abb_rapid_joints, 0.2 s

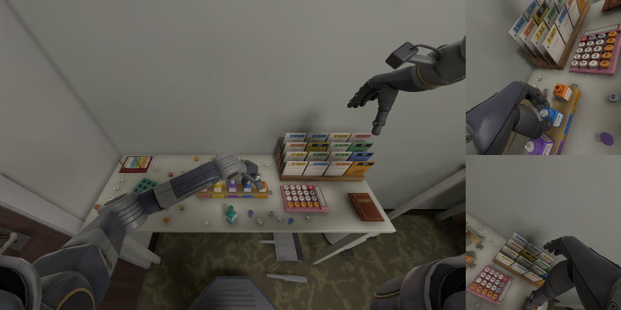R joints 68 92 -50 96 80 -96 24, 484 -342 434, 0 0 -100, 100 0 0, 96, tips 15 -12 123, 21 106 124, 4 106 125, -13 107 122, -28 104 102. L joints 15 50 -77 85 33 -63 27, 499 -64 95, -1 1 -100, -78 62 1, 18, tips 16 -30 124, 24 -63 125, 6 -63 125, -10 -41 57, -22 -41 52. Torso joints 635. Base. Head 0 48. Camera 113 -1 695, 67 0 -74, 0 -100 0
T_ROB_R: MoveAbsJ [68.2,92.2,-50.0,95.7,79.5,-96.2,23.7], vmax, fine, tool0;
T_ROB_R: g_MoveTo 96.0;
T_ROB_R: Set_thumb [14.9,-12.0,123.1];
T_ROB_R: Set_index [21.1,105.6,124.2];
T_ROB_R: Set_middle [3.9,106.3,125.3];
T_ROB_R: Set_ring [-12.5,106.7,121.6];
T_ROB_R: Set_little [-28.1,104.4,102.2];
T_ROB_L: MoveAbsJ [15.0,49.9,-77.2,84.5,32.6,-63.1,27.1], vmax, fine, tool0;
T_ROB_L: g_MoveTo 18.1;
T_ROB_L: Set_thumb [15.9,-29.9,124.0];
T_ROB_L: Set_index [23.8,-63.0,125.4];
T_ROB_L: Set_middle [5.5,-63.0,125.3];
T_ROB_L: Set_ring [-9.6,-41.3,56.7];
T_ROB_L: Set_little [-21.6,-40.9,51.5];
Set_torso [635.0];
Set_base [0.0,0.0,0.0];
Set_head [0.0,48.0];

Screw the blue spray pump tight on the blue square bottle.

T_ROB_R: MoveAbsJ [68.2,92.2,-50.0,95.7,79.6,-96.2,23.7], vmax, fine, tool0;
T_ROB_L: MoveAbsJ [17.3,54.2,-78.0,78.9,55.5,-56.5,-4.9], vmax, fine, tool0;
T_ROB_L: g_MoveTo 2.7;
T_ROB_L: Set_thumb [16.5,-44.2,119.9];
T_ROB_L: Set_index [22.7,-55.0,123.0];
T_ROB_L: Set_middle [6.0,-56.6,122.8];
T_ROB_L: Set_ring [-10.6,-42.3,55.8];
T_ROB_L: Set_little [-21.5,-41.4,50.9];
Set_base [-0.1,0.1,0.0];
Set_head [-0.1,48.0];
